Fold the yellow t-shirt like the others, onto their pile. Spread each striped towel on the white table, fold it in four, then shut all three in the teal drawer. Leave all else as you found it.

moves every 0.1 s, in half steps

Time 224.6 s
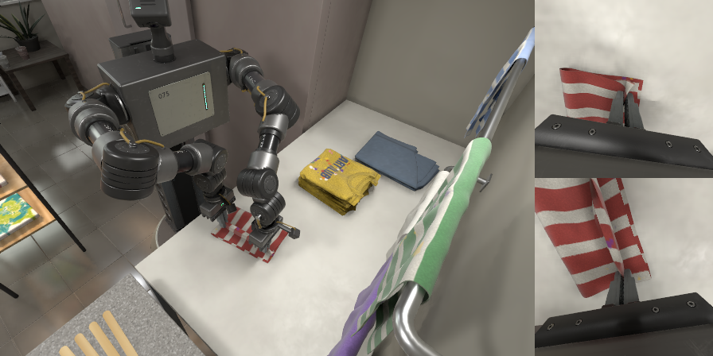C546 R473699391513599491443500418003e436598354 L508700369500600500443500418005e513606427

R495502493500490500500 L501502496
hold
hold
hold
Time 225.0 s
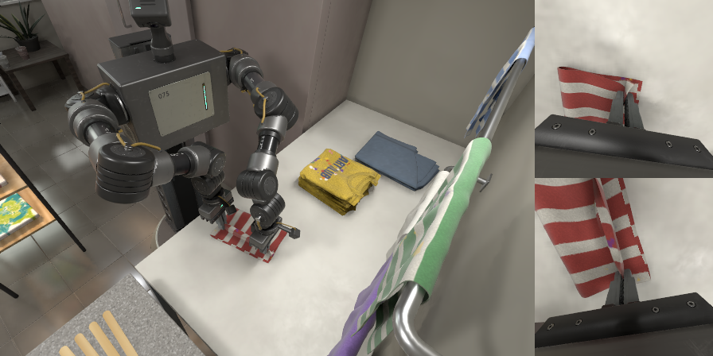C546 R472700390514599492447500415003e435599353 L507700369500600500447500415005e513607427

R496500497500500500509 L500500498500500500507
R495500493500500500521 L497500495500500500519
R491500491 L495498491
R492500489 L490500488500500500505
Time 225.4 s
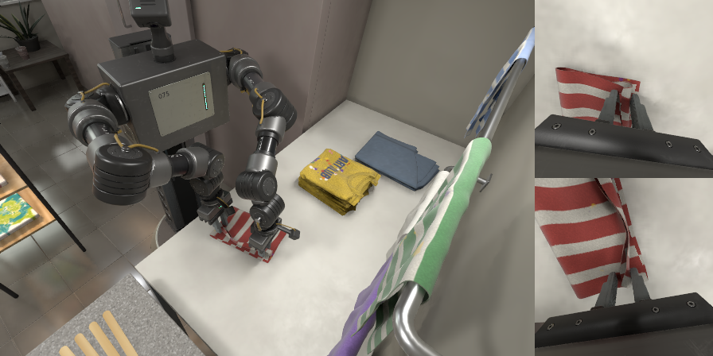C546 R471700389514599492447500415024e434599352 L507700368500600501447500415025e511608426

R493500491 L491500491
R495500493 L493500493
R492498489 L494498489
R487498482 L489498482
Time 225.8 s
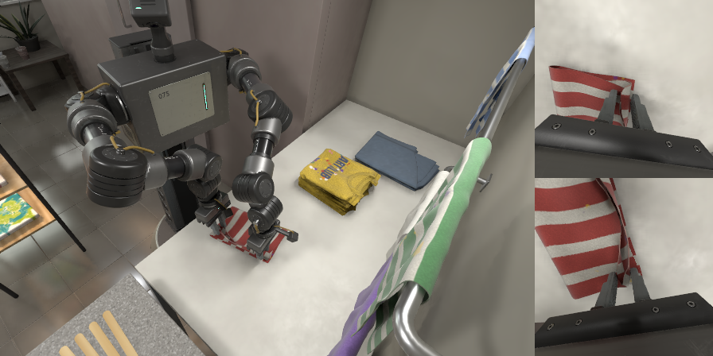C546 R470700387514599492447500415024e431599350 L506700366500600501447500415025e508609425

R484496473 L483496477
R482492471 L481492477
R483482475 L485482482
R486468484500500502504 L491470491498500500503
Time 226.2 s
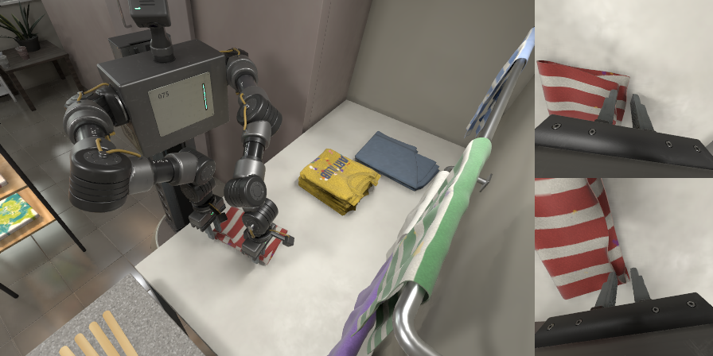C546 R466697381514599492447500415024e426598347 L502698361500600501447500415025e501610423

R491446493 L502446502
R494432501e481438507 L506434513e524438514
R497448504 L506448513
L503476509
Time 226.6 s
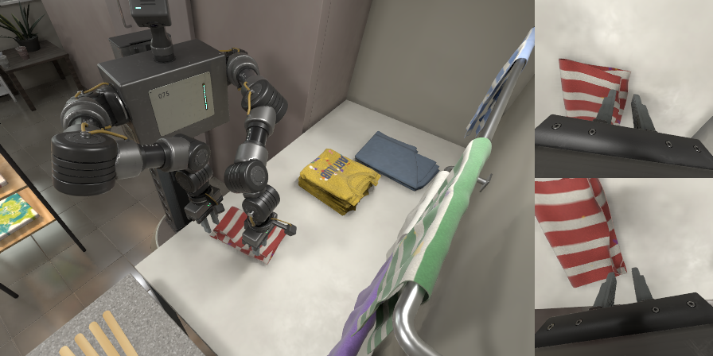C546 R465687381513599491447500415028e422588347 L503688363500600499447500415028e504601425

hold
hold
hold
hold
